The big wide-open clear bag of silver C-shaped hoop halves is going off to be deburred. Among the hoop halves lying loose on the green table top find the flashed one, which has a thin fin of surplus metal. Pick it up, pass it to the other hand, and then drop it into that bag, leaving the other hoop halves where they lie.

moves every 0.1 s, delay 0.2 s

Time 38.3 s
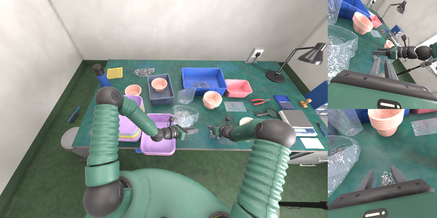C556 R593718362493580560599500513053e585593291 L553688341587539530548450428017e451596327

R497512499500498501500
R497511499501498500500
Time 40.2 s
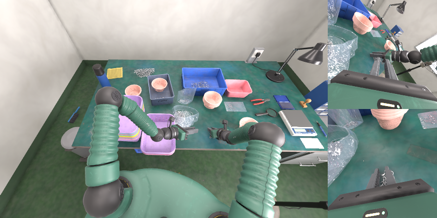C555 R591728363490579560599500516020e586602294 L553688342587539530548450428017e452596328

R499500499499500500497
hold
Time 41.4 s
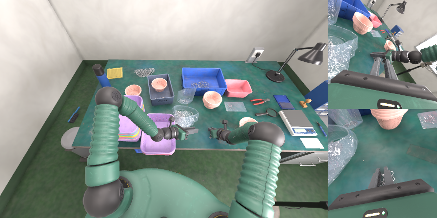C555 R591728363490580560599500516013e585601294 L553688342587540530548450428017e452596328

R495472503500501504500 L513505516
R493477504500503509500 L513505517
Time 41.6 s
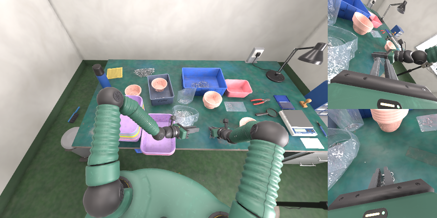C556 R591723363490580560599500516013e585597292 L555689344587539530548450428017e453597328

R494482505501504513500 L514505517
R494483505501505516500 L514505516
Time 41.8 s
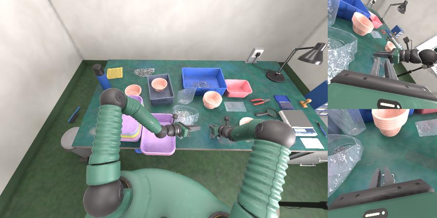C556 R590717364489579560599502515013e587593290 L558691348587539530548450428017e455599329

R493482506501506517500 L514505516e506514503
R492480507501506517500 L513504516e506515503
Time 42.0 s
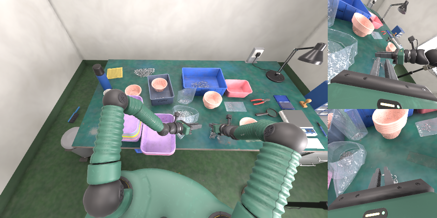C556 R589714365484578561599510512013e592592286 L561692352587539530547450428017e456602329

R490479507501505516500 L513503517e508513502
R490478507501505516500 L512503516e509513502
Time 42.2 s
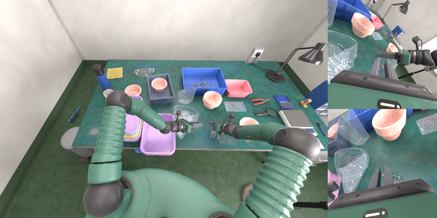C556 R587710366478575562597522508013e597592283 L564693355587540530548450428017e457604330

R490478507501506517500 L509502512e506512502
R491478507501506517500 L506499509
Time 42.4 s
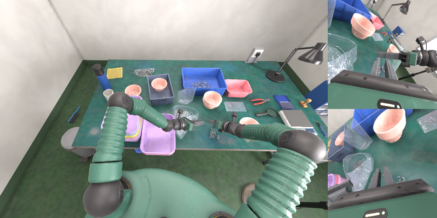C556 R586707368473573563595531505013e598592281 L566694358587539530548450428017e459607330

R491479507501506517500 L505498507501499500500
R491478508501505517500 L506497506
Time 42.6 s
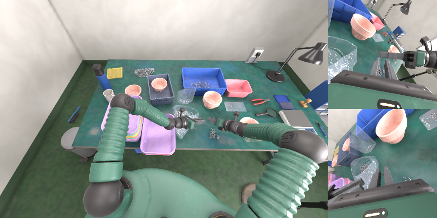C556 R584702369466568565590544501013e599591281 L570695362587540530548450428017e460609331

R492477508502505516500 L506496507
R492478508502506516500 L505495506
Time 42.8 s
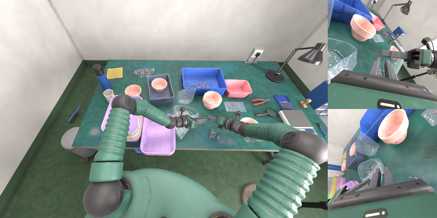C556 R582698371461563567583555497013e599591280 L571696364587539530548450428017e461610331

R493482507501505513500 L504494506
R494486504501503509500 L504494505
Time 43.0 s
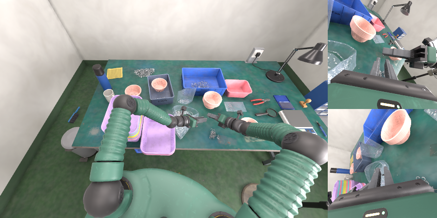C556 R581694373456558569576565495013e600591280 L572695365587539531548450428017e462610331

R497492502501501505500 L504494505
R498496500 L503495503
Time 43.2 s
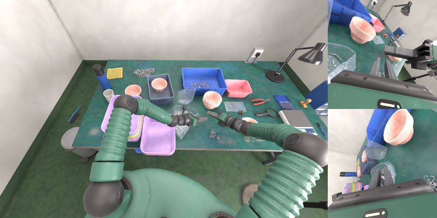C556 R579690375453553571569572492013e601592279 L573694367587539531548450428017e462610331

L501497501
R499498499500500500500
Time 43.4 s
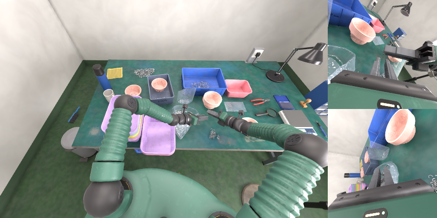C556 R579688375452551572566575492013e601592279 L574694368587539531548450428017e463610331

hold
hold
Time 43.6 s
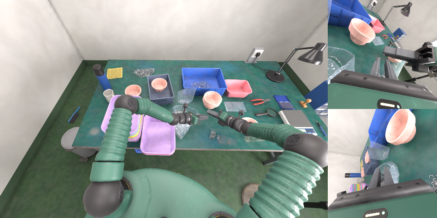C556 R579688375452550572565575492013e601592279 L575693368587539531548450428017e463610331

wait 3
R498498500
hold
hold
